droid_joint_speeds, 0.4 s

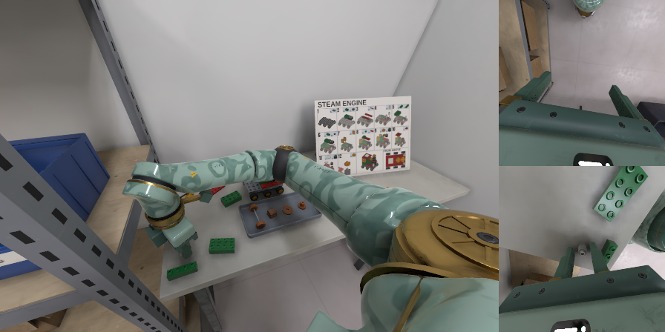R joints 90 27 -76 110 -145 125 119, 475 -79 24, -1 0 -100, -99 -13 1, 30. L joints 75 140 -54 139 147 -99 95, 225 463 152, 0 -1 -100, -86 50 0, 110. Torso joints 183. Base. Head -42 36. Camera 205 -58 430, 60 -54 -59, -67 -74 0

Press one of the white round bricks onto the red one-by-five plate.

[-0.02, 0.00, -0.01, -0.01, -0.02, -0.02, 0.00, 0.73, 0.00, 0.00, 0.00, 0.00, 0.00, 0.00, 0.00, 0.00, 0.000, 0.000, 0.000, 0.000, 0.00, 0.00]
